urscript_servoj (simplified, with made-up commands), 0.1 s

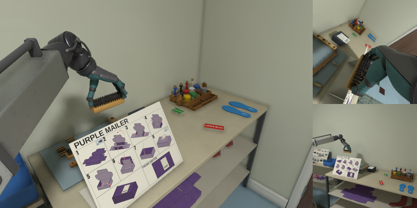R joints 45 102 228 -26 -76 46, 547 -603 361, 0 1 -100, -1 -100 -1, 93, tips 16 -13 120, 21 109 116, 4 108 120, -12 104 119, -28 101 99. Torso joints 706. Base. Camera -57 -288 675, 65 -60 -46, -69 -73 -2
servoj([0.7905, 1.7841, 0.228, -0.4551, -1.3299, 0.8000])
rq_move(0)
set_thumb([0.016, -0.013, 0.120])
set_index([0.021, 0.109, 0.116])
set_middle([0.004, 0.108, 0.120])
set_ring([-0.012, 0.104, 0.119])
set_little([-0.028, 0.101, 0.099])
set_torso([0.706])
set_base([0.000, 0.000, 0.0000])

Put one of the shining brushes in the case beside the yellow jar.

servoj([0.7885, 1.7831, 0.230, -0.4574, -1.3309, 0.8015])
rq_move(4)
set_thumb([0.015, -0.005, 0.121])
set_index([0.020, 0.094, 0.121])
set_middle([0.004, 0.106, 0.121])
set_ring([-0.012, 0.105, 0.119])
set_little([-0.028, 0.102, 0.099])
set_base([-0.014, -0.002, -0.0015])
